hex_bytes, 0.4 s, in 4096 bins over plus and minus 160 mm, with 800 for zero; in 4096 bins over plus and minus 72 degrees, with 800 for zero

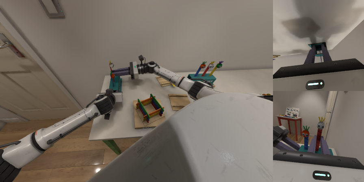R -156 367 487, -99 12 -8, -8 0 100, 17. L -148 468 412, -6 59 80, -100 0 -8, 26. Base. Head -35 48. Camera 487, 0 74 67, 100 0 0

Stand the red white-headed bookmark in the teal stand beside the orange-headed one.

6B8804819800800800FEF800800800800800800CBC800800800800800
